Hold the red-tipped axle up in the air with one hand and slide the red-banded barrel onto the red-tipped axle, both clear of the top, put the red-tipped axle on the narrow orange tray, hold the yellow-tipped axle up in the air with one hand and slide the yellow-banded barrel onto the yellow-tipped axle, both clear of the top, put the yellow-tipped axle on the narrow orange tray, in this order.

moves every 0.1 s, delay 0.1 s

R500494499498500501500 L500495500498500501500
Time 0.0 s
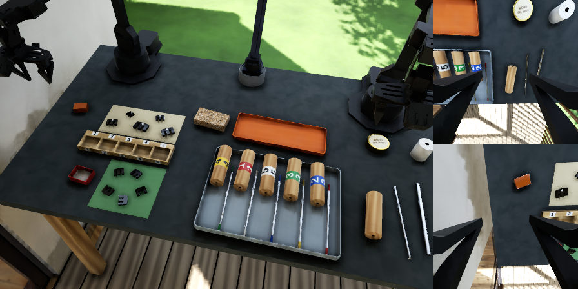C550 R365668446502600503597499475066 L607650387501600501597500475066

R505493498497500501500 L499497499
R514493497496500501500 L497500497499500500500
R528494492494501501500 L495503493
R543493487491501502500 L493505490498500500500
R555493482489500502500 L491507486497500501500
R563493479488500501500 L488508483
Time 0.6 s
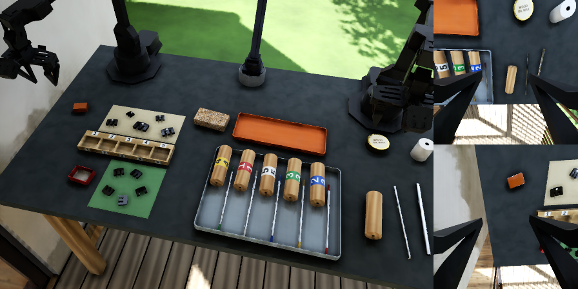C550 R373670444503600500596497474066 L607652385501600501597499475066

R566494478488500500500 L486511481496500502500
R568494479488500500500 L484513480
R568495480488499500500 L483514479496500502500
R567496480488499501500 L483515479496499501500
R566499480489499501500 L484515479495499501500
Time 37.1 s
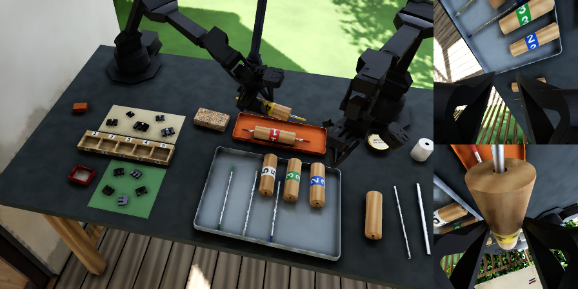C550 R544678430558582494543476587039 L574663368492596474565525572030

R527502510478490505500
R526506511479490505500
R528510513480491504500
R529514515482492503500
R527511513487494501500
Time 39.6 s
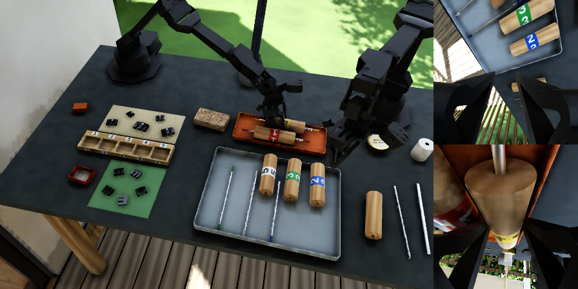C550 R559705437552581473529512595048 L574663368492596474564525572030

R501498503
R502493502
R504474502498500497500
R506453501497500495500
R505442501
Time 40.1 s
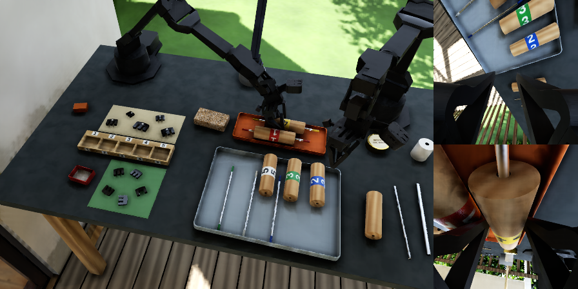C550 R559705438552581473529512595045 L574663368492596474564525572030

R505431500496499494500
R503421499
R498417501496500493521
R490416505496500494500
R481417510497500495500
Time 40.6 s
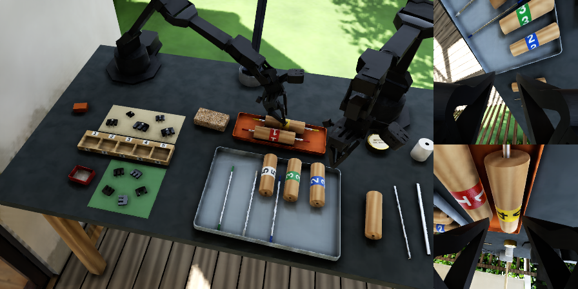C550 R558695439551582474529512595050 L574663368492596474564525572030

R470421515
R463426519
R458431522
R457437524
R463447521
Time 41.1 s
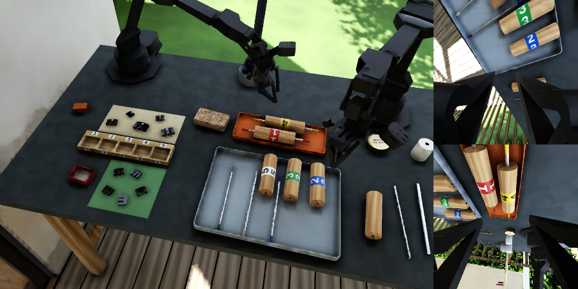C550 R548675445552581474529512595066 L574663368492596474564525572030

R471457516498500497500
R481466510
hold
hold
hold
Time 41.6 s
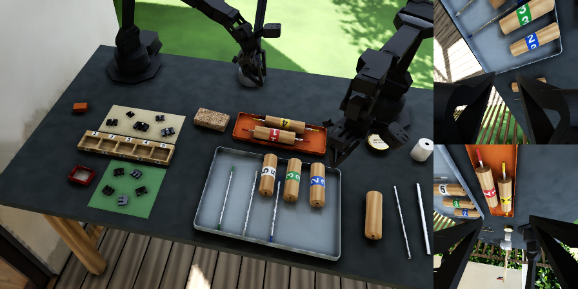C550 R538666450552582474529512595066 L574663368492596474564525572030

hold
hold
hold
hold
hold
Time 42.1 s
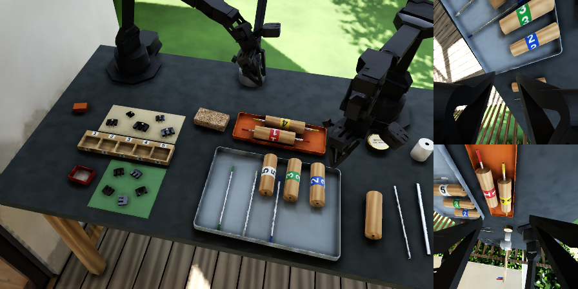C550 R538666450552582474529512595066 L574663368492596474564525572030

hold
hold
hold
hold
hold
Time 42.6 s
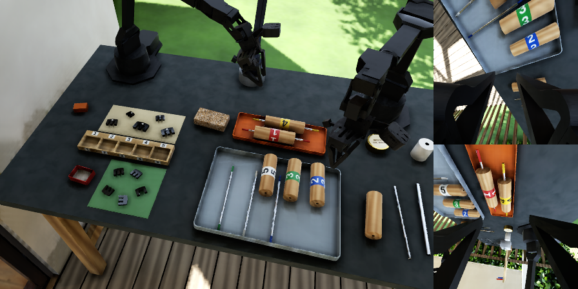C550 R538666450552582474529512595066 L574663368492596474564525572030

done
